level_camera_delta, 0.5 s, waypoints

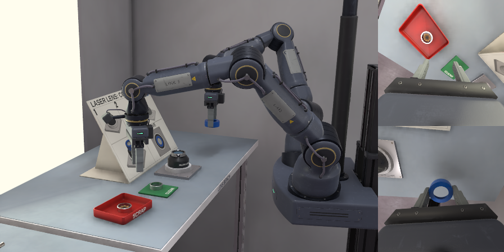R 94 434 1773, 0 100 0, 21 0 98, 56. L -145 448 1306, 0 100 0, -27 0 96, 60. Base. Camera 569, 0 25 97, 100 -1 0

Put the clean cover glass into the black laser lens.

R500500500500500500490 L544541593500500500500 B500500500
